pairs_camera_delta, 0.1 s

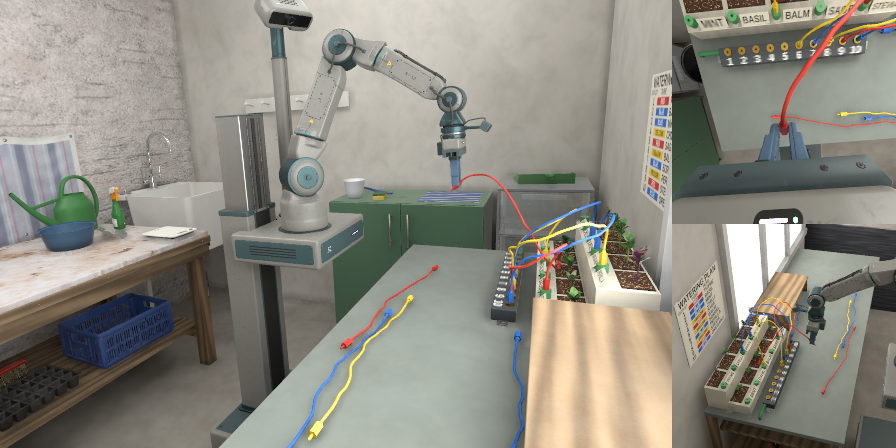R 340 -121 1237, 11 97 20, -42 23 -88, 13. Base. Camera 472, -6 -97 -23

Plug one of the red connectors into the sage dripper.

position x=-29 y=-31 z=+9 rotation rx=+4.3 ry=-0.9 rz=+9.0 grip=-13
